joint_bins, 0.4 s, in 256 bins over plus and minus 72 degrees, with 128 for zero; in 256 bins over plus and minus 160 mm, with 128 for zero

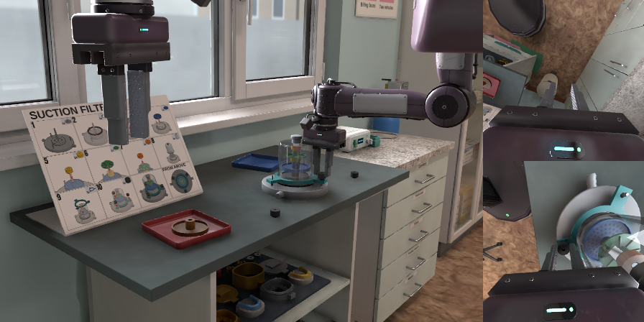R joints -7 -1 15 98 53 -91 38, 363 -366 69, 0 0 -100, 96 -27 0, 23. L joints -14 112 1 101 -72 18 106, 401 497 334, 0 0 -100, 0 100 0, 30. Torso joints 872. Base. Camera 92 948 438, 35 -90 -25, -93 -37 1

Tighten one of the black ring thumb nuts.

132 131 124 123 156 127 187 28 129 128 128 128 128 128 128 70 128 128 128 128
